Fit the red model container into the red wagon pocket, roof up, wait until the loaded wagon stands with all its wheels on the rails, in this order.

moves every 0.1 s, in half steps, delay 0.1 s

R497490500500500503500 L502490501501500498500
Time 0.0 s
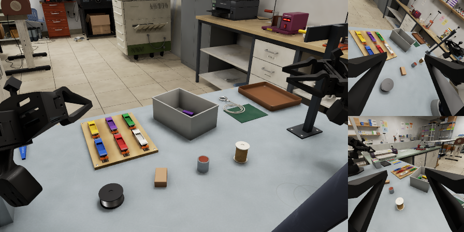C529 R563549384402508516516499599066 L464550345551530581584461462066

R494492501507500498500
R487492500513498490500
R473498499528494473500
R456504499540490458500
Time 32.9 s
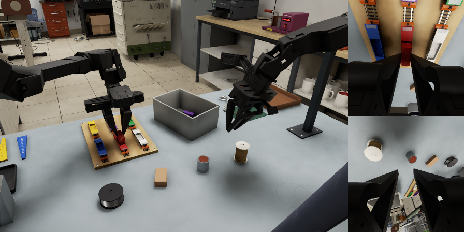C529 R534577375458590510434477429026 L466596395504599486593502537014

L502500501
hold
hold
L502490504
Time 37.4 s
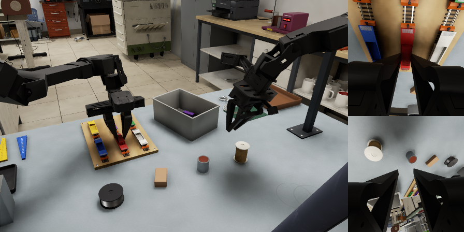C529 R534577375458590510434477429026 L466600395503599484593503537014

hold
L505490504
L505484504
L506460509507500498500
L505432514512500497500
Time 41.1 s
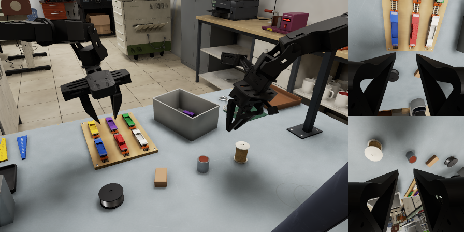C529 R534577375458590510434477429026 L462578384507600507593491537036

hold
hold
hold
hold
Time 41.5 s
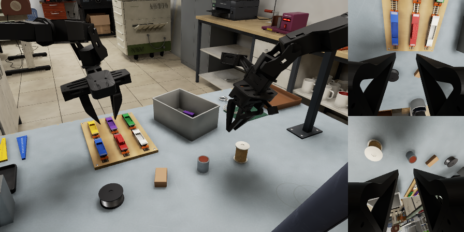C529 R534577375458590510434477429026 L462578384507600507593491537036

done
